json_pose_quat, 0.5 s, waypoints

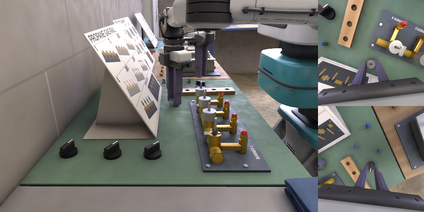R 313 -228 59, 0 0 -100, -59 -80 0, 26. L 423 -30 23, 1 0 -100, -50 87 0, 31. Base. Camera 431 757 316, 5 -93 -37, -100 -4 -3
{"right": {"position": [0.313, -0.228, 0.059], "rotation": [0.000, 0.950, -0.313, 0.001], "gripper": 0.026}, "left": {"position": [0.423, -0.030, 0.023], "rotation": [0.003, -0.259, 0.966, -0.001], "gripper": 0.031}, "base": [0.000, 0.000, 0.000]}

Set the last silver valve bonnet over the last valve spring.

{"left": {"position": [0.407, 0.036, 0.062], "rotation": [0.001, -0.249, 0.968, -0.001], "gripper": 0.021}}
